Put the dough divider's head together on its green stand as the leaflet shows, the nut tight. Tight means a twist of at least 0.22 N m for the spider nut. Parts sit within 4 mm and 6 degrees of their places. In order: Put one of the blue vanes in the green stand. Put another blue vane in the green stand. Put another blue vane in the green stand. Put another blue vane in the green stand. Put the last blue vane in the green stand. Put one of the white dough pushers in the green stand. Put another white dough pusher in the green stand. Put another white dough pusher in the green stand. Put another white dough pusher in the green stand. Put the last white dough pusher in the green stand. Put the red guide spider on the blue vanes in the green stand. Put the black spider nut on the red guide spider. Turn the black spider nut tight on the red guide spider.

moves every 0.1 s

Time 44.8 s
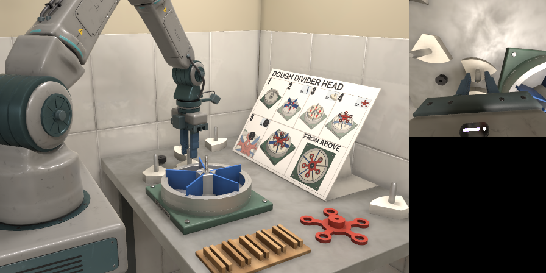C517 R490595514500600500562500421026e457471466

hold
R500500500
hold
R500491499500501500500
R502475498500504500500
R507461494500506500500
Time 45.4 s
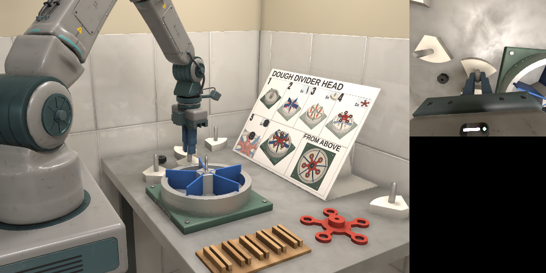C517 R491590514500600500559500420013e455468463

R514454488500508500500
R522457480500509500500
R528464472500509500500
R532472465500509500500
R531481460500509500500
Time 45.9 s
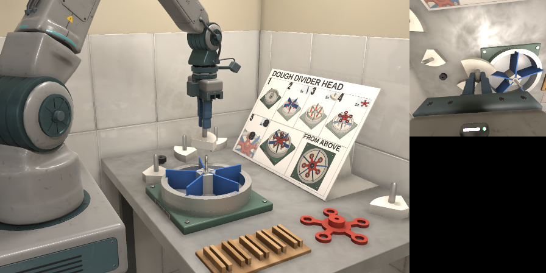C517 R503569502500600500546500411013e456457450

R528489455500509500500
R525495451500509500500
R521501449500509500500
R516507448500509500500
R510512455499508500500
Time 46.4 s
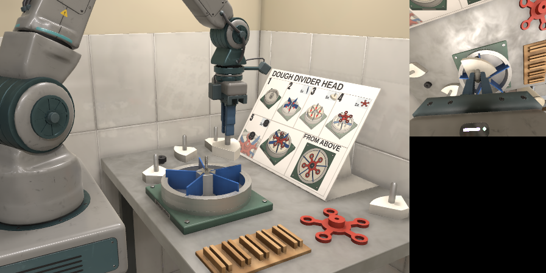C517 R516568475500600501530501405013e460452438

R506515467499507500500
R503513480499505500500
R501506492500502500500
hold
hold
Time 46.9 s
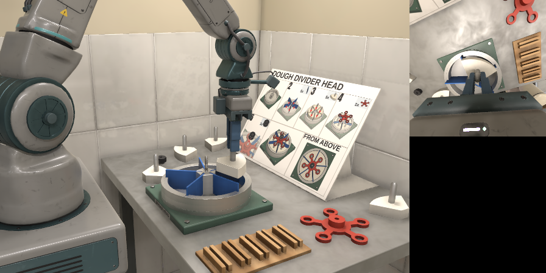C517 R518573465500600500523500403013e462452436

hold
R500501500
R500503500
R500506500
R499508500
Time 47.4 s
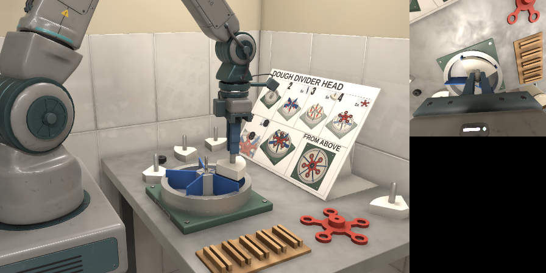C517 R517575465500600500523500403013e463453437

R498509500
R497510500
R498512500
R499513500
R500515500
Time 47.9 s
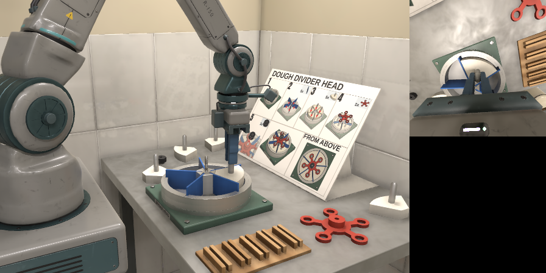C517 R517582466500600500523500403013e465455439

R500517500
R500514500
R500509499
R500504500
hold
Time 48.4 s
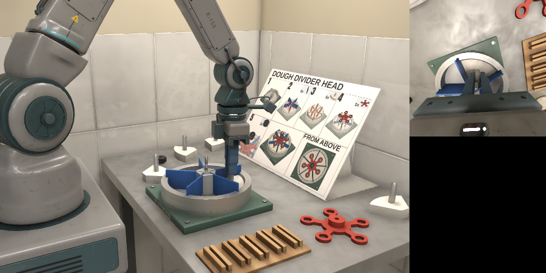C517 R517587465500600500523500403013e469458442

hold
hold
R500500500500500500519
hold
R500499500
hold
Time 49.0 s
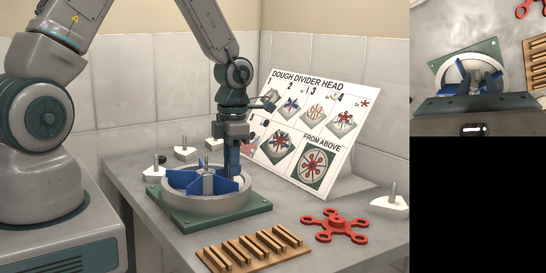C517 R517587466500600500523500403032e469458442

R501498499
R501489499e492495498
R505480499500500499500
R519477498500500498500
R535480495501500498500
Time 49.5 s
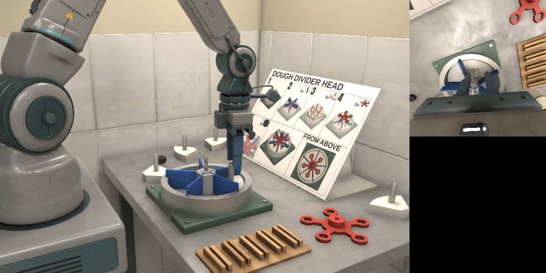C517 R519581465501600500523500403032e466456440

R546486494501499498500
R550491494500499498500
R551496494500500497500
R552499493501500497500
R551500493501500497500
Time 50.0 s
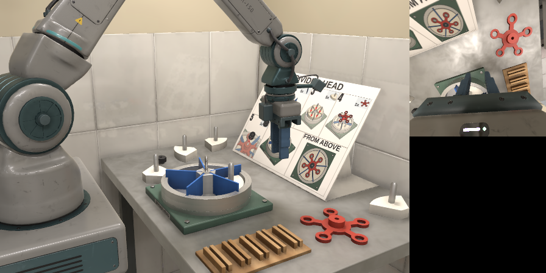C517 R544576462505600501524500403032e478462439

R551501494501500497500
R551503494501500497500
R552504493501500497500
R552504493501500497500
R551505494501500497500
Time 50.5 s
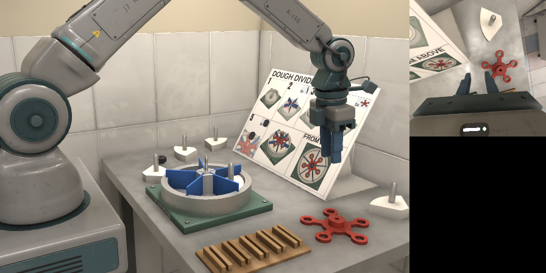C517 R572577458510600502524500403032e495475439

R550507494501500497500
R550508494501499497500
R550510494501499497500
R547512494501500497500
R537513495501500497500
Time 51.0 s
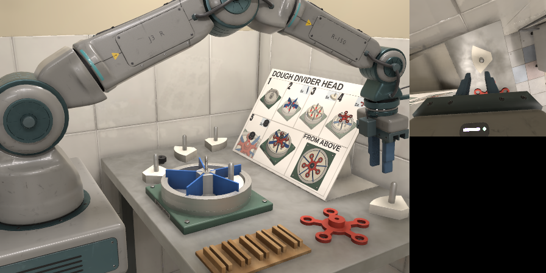C517 R602582455514599504524500403032e512497435

R525513497
R512508498500500498500
hold
R501499500
hold
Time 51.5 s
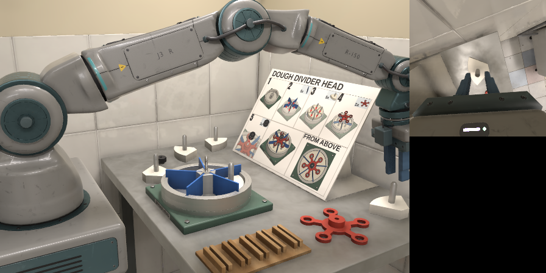C517 R609585454517598504525500403032e516506433

R500500500
hold
R499500500
R499504500
R498509500
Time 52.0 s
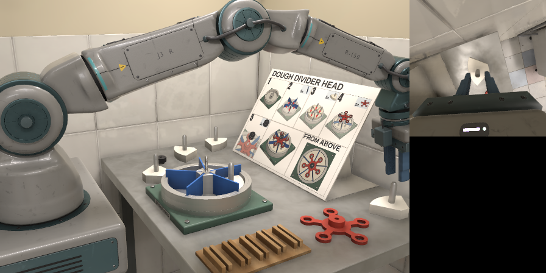C517 R609586454517598504525500403032e516505433

R498516500
R499520501
R500518500
R500511500
R500504500
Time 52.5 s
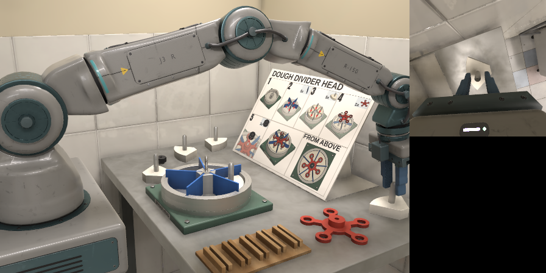C517 R608594454517598504525500403032e517509434

hold
hold
R500500500500500500468
hold
hold
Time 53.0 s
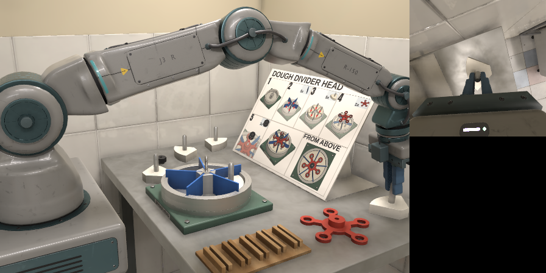C517 R608595454517598504525500403013e517509434

hold
R496492500500498500500
R491479500500493500500
R481467501500488500500
R468463502500485500500
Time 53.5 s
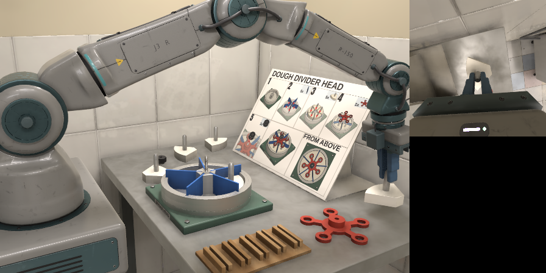C517 R602585454516598506537500407013e513499433

R458464504500483500500e470443499
R453467504500482500500e467447497
R452471503500482501500
R451474502500482501500
R450476503500481501500
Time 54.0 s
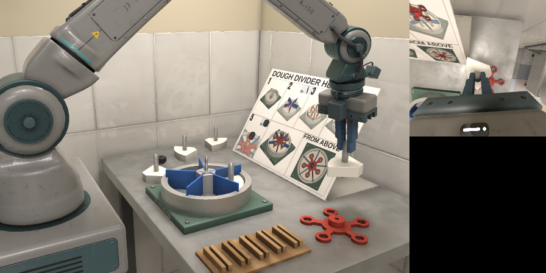C517 R577569456514598512566500425013e496471429

R448477503500481500500
R448479503499482500500
R448481503499482501500
R447483503500482501500
R447484502500482501500
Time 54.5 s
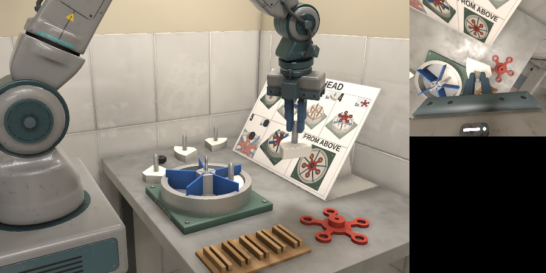C517 R548559458509598515587500451013e477454421

R446485503500482501500
R446488504500482500500
R446491503500482500500
R445493502500482501500
R445496503500481501500
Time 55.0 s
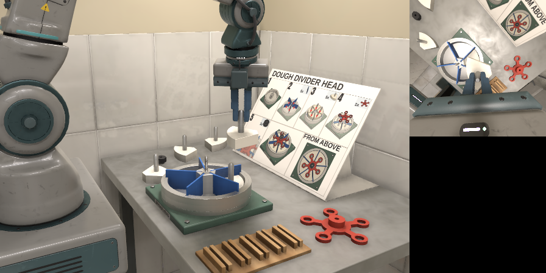C517 R518553459503598517599500484013e457444413

R445501503500482501500
R446509503500482501500
R449517502500482500500
R457526502500482500500
R467534501500483501500
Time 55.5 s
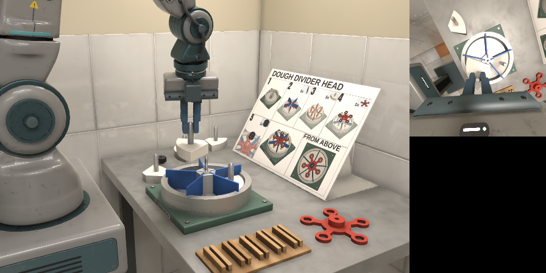C517 R492563460497598517598499518013e446441410

R480535501500486501500
R491527500500491500500
R497515499500495500500
hold
R501500500
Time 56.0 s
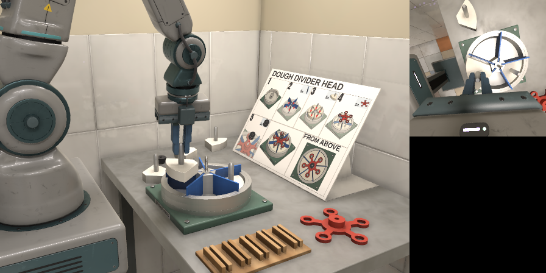C517 R488573461494598517595500530013e454443415

hold
hold
R500502500
R501504501
R501506501
R501507501
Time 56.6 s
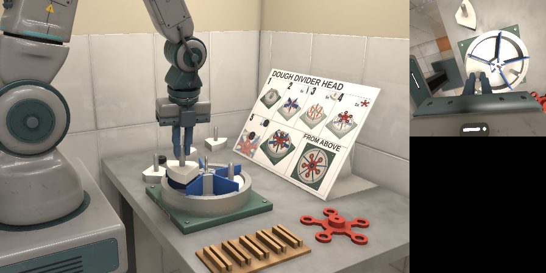C517 R488575461494598517595500530013e456444416

R501509500
R502510501
R502512501
R501513500
R500515499
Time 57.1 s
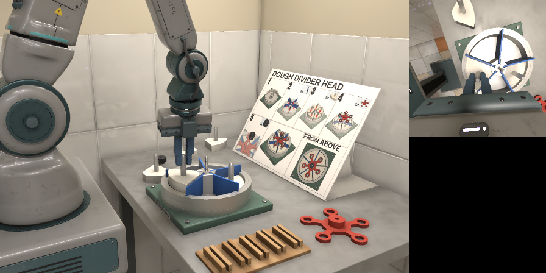C517 R489581461494598517595500530013e462447419

R500516499
R500514500
R499510500
hold
hold
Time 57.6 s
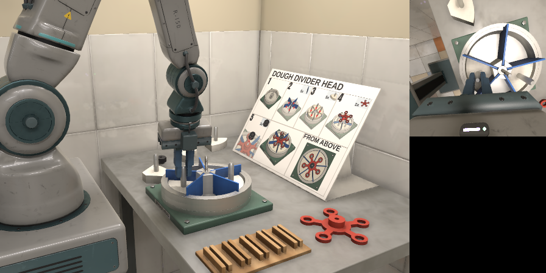C517 R489587461494598517595500530013e468450422

hold
R500500500500500500519
hold
hold
hold
R500498500
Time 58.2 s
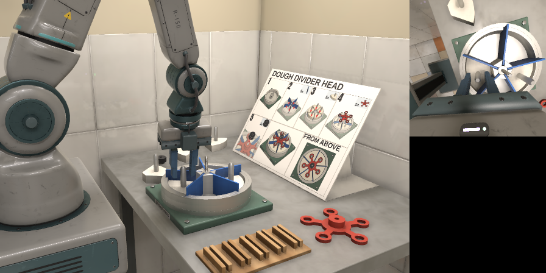C517 R489587461495598517595500530032e468450422

R500488501
R500479505499499500500
R499479521498499499500
R499484539498500499500
R499490550497500499500
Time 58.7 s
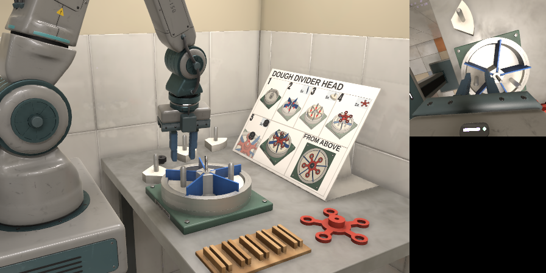C517 R488579470495599515595500531032e460447424

R499494552497499499500
R498497553497499499500e498511535
R498499553497499499500e498514536
R498501554498499499500e499517535
R499503553498499499500
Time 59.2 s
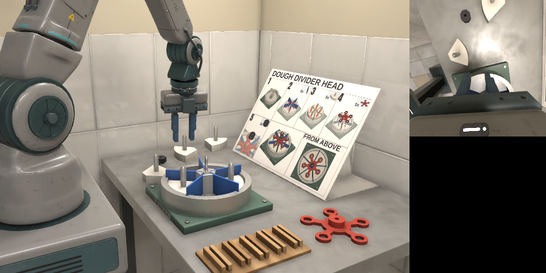C517 R487577499497600509595500533032e459454442

R499503553498500499500
R499504553498500499500
R499506552497499499500
R499507552497499499500
R498509552498499499500
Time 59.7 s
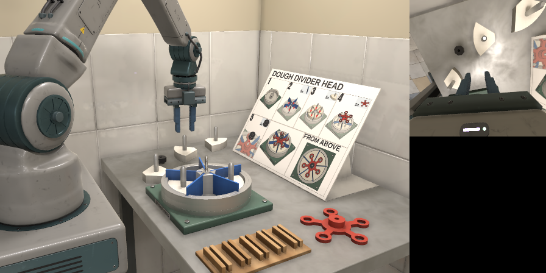C517 R487580528498600503594501533032e459468462

R498511550498499499500
R499513539
R499513527499500499500
R500507513
R500502504
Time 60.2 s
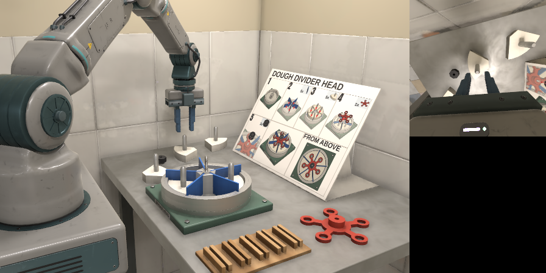C517 R486586547500600499594500534032e459483475

hold
hold
hold
hold
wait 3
R499504500
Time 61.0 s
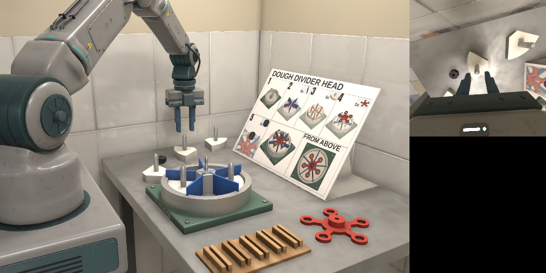C517 R486586547500600500594500534032e459483475

R498509500
R498516500
R499519500
R500516500
R500510500
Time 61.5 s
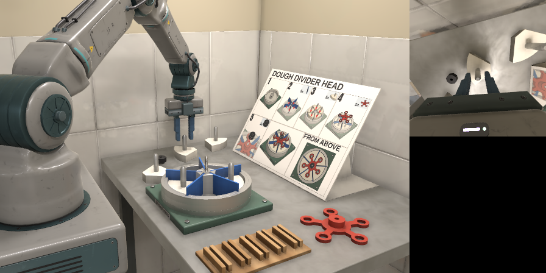C517 R485594547500600500594500534032e460487477

R500504499
hold
hold
R500500500
R500500500500500500468
hold
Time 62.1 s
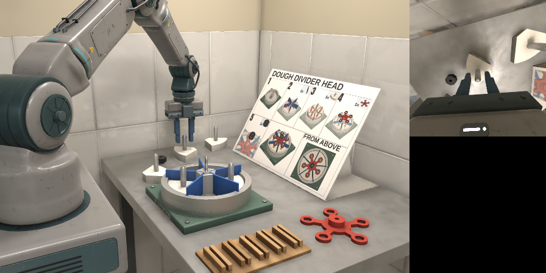C517 R485595547500600500594500534017e460488477

hold
hold
R500498499
R501487494500505500500
R501475488500511500500
R502470478500515500500e490470483
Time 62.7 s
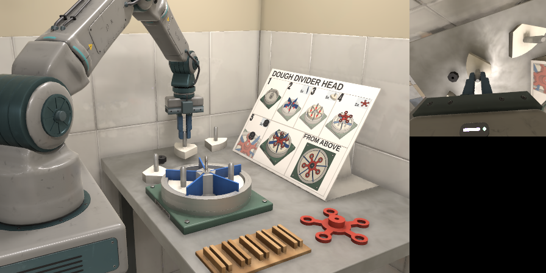C517 R485590544500600500596500527013e459483475

R503472469500517500500
R503475464500518500500
R503478461500519500500
R503480461499519500500
R502482460499518500500
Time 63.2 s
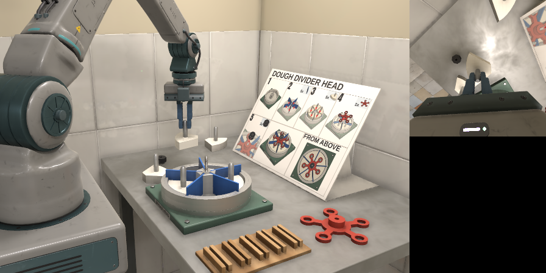C517 R487577525500600500600500492013e454466462

R503484459500518500500
R503486458500518500500
R503488458499518501500
R503489458499519501500
R504491458500519500500
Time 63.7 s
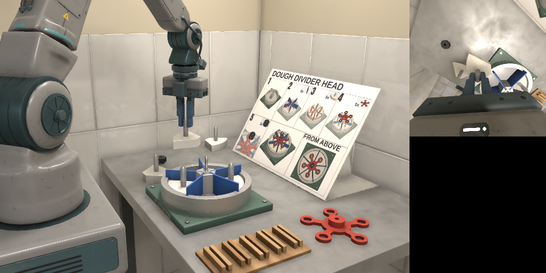C517 R489569502500600500591500459013e450454447

R504494457500518500500
R503498456499518500500
R503503459499518500500
R502510469499515500500
R501514481500512500500
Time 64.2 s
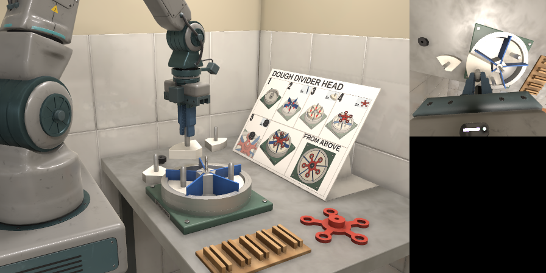C517 R490570481500600500573500431013e448448436

R501510491500507500500
hold
hold
hold
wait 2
R500501500
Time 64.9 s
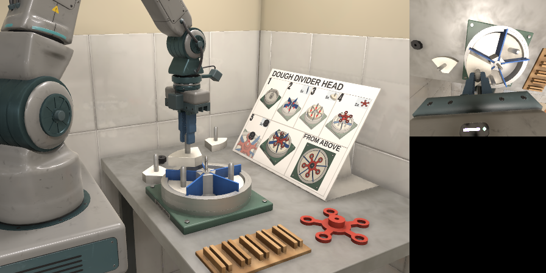C517 R491573478500600500568500427013e449448437

R500504501
R500506500
R501508499
R502509499
R502510498
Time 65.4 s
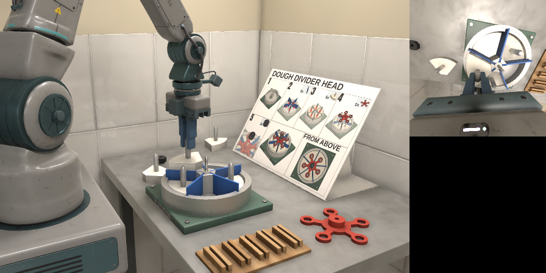C517 R491577478500600500568500427013e451450439

R501511498
R500513499e502506510
R500516500
R500517500
R500513500
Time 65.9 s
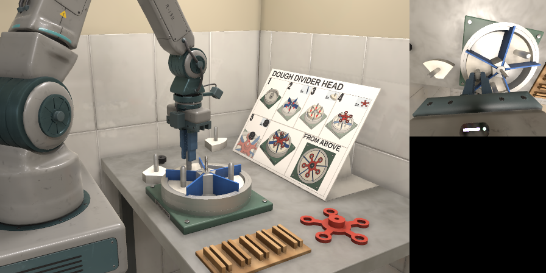C517 R491585478500600500568500427013e453453445

R500509500
R500504500
R500501500
hold
hold
R500500500500500500519
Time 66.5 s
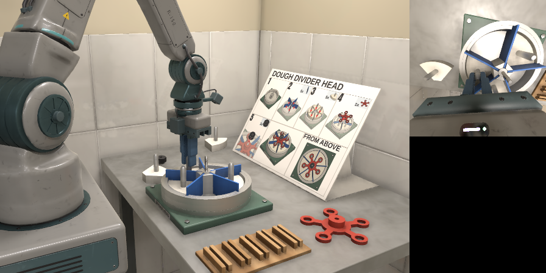C517 R491587478500600500568500427013e455455446

hold
hold
hold
R499494500
R499483500
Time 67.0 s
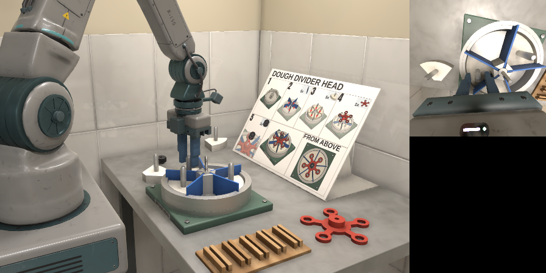C517 R491586478500600500568500427032e454454446

R493477507
R483478518500501500500
R473486529500503500500
R468496534500503500500
R468505535500503500500
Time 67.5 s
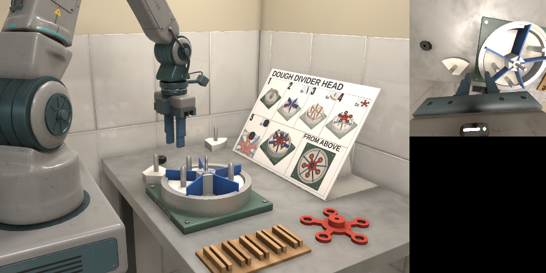C517 R481578489500600500566500425032e445451444

R469512535500504500500
R473516529500504500500
R481518519
R490514510500501501500
R497507503
